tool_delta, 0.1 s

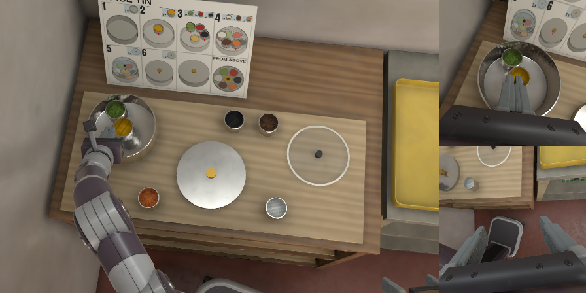R 420 1144 41, -19 90 39, 98 18 7, 94. L -282 1299 436, 1 70 72, 100 1 -1, 3. Base. Camera 1423, 1 96 29, 100 -1 0

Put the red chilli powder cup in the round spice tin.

R500500500500500500500 L460503466500500499503 B500500500
